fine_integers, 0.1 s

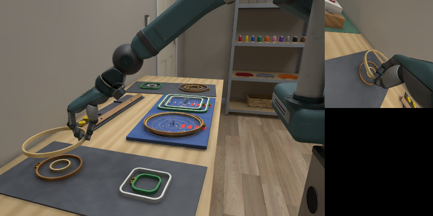R -88 708 108, -1 5 -100, -19 98 5, 1, tips 15 41 124, 21 56 126, 4 57 125. Base. Camera -630 388 400, 92 18 -34, 19 -98 0
-8850,70779,10775,2974,-31247,-788,92,1523,4094,12442,2144,5640,12557,387,5732,12496,0,0,0

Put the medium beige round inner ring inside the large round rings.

-7877,69420,10846,2838,-31262,-784,0,1630,5121,12107,2084,4910,12304,409,5312,12293,2,0,5
